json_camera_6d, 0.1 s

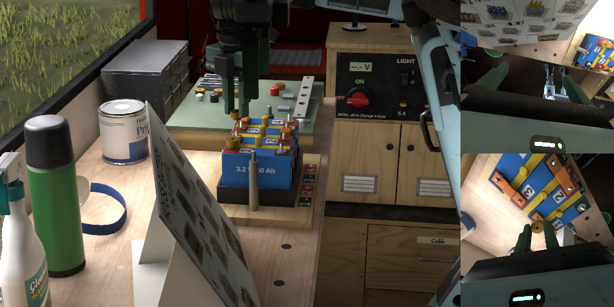R 13 -85 1458, 2 92 38, 77 23 -60, 25. L 39 -111 1102, 2 92 39, 17 -38 91, 110. Base. Camera 669, -2 -92 -39
{"right": {"position": [0.013, -0.085, 1.458], "rotation": [0.640, -0.302, 0.706, 0.768, 0.233, -0.597], "gripper": 0.025}, "left": {"position": [0.039, -0.111, 1.102], "rotation": [-0.985, -0.049, 0.163, 0.170, -0.384, 0.908], "gripper": 0.110}, "base": [0.000, 0.000, 0.000]}

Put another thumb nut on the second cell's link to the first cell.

{"right": {"position": [0.012, -0.079, 1.461], "rotation": [0.641, -0.302, 0.706, 0.768, 0.233, -0.597], "gripper": 0.000}, "left": {"position": [0.039, -0.111, 1.102], "rotation": [-0.985, -0.049, 0.163, 0.170, -0.384, 0.908], "gripper": 0.110}, "base": [0.000, 0.000, 0.000]}
